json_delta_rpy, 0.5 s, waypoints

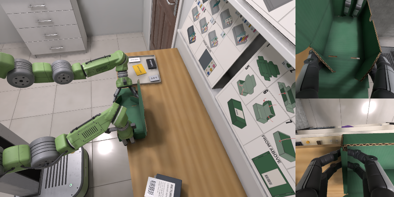R 601 -81 25, 18 0 -98, 3 100 0, 4, tips 18 -10 144, 18 9 143, -18 9 143, -18 -10 144. L 615 140 25, 2 -71 -71, -100 -2 0, 126, tips 18 78 145, 18 -79 146, -18 -67 146, -18 61 145. Base. Camera 585 -443 862, 15 57 -81, 98 -20 4

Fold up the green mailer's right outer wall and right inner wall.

{"right": {"position": {"x": 1.1, "y": -5.9, "z": -0.1}, "rotation": {"roll": 0.1, "pitch": 0.1, "yaw": 0.2}, "grip": 0.00, "thumb": {"thumb_x": 0.0, "thumb_y": 18.0, "thumb_z": -10.0}, "index": {"index_x": 0.0, "index_y": -25.0, "index_z": -13.9}, "middle": {"middle_x": 0.0, "middle_y": -26.0, "middle_z": -14.9}, "ring": {"ring_x": 0.0, "ring_y": 31.0, "ring_z": -21.0}}, "left": {"position": {"x": 4.4, "y": -0.7, "z": 5.8}, "rotation": {"roll": 2.4, "pitch": 0.2, "yaw": -2.8}, "thumb": {"thumb_x": 0.0, "thumb_y": 2.1, "thumb_z": -1.0}, "index": {"index_x": 0.0, "index_y": -2.4, "index_z": -1.0}, "middle": {"middle_x": 0.0, "middle_y": -1.1, "middle_z": -0.1}, "ring": {"ring_x": 0.0, "ring_y": 1.0, "ring_z": 0.0}}, "base": {"forward": 0.0, "left": -0.1, "turn_left": 0.0}}
